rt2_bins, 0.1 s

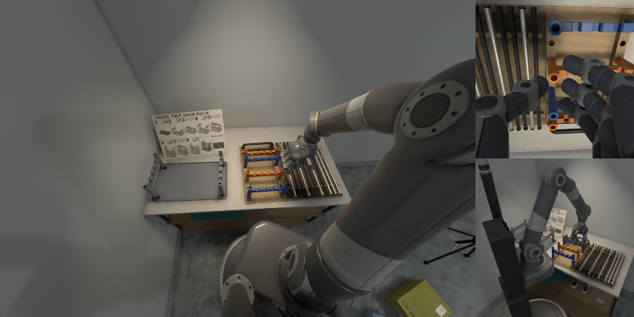R 479 102 243, -3 6 -100, -44 89 7, 15, tips 0 -20 176, 30 18 178, 0 18 178, -30 18 178. Base. Head 24 56. Camera 5 185 911, 51 22 -83, 40 -92 0

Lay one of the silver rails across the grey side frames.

0 128 128 128 128 128 128 230 128 128 128 128 128 128 128 128 128 128 128 128 128 128 128 128 128
